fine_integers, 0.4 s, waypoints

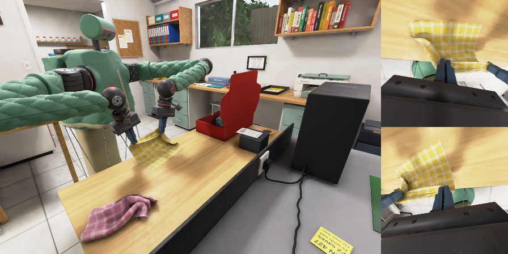R 497 -301 113, 9 23 -97, -36 -90 -24, 2. L 555 -156 112, -9 -22 -97, -35 -90 24, 2. Base. Camera 1003 -838 468, -36 85 -39, 92 38 -2
49735,-30065,11306,-28483,5408,-649,197,55469,-15612,11194,28528,-5364,-655,224,0,0,0

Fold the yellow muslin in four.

49697,-29886,11021,-28536,5082,-706,289,54845,-15267,10928,28585,-5108,-721,371,-1,2,0
